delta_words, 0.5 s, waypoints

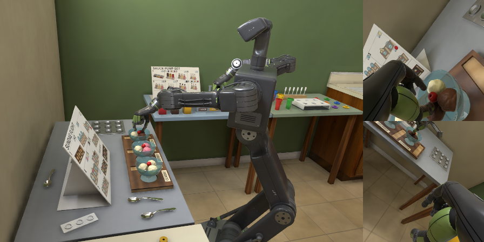R 276 488 1677, 0 100 0, -95 0 -30, 29, tips 15 16 125, 15 77 126, 6 43 74, -10 40 66, -22 39 59. L -180 613 1354, -9 95 -31, 95 18 26, 15, tips 15 -26 124, 15 -67 126, 6 -44 70, -10 -40 62, -21 -39 56. Base. Camera 722, 3 38 93, 100 -8 0

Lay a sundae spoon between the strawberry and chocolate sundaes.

R right 0 close 1t500500500i500501500m500500499r500500500l500500500 L right 13 up 50 near 41 close 2t500499500i500500500m500500504r500500503l500500502 B500500500
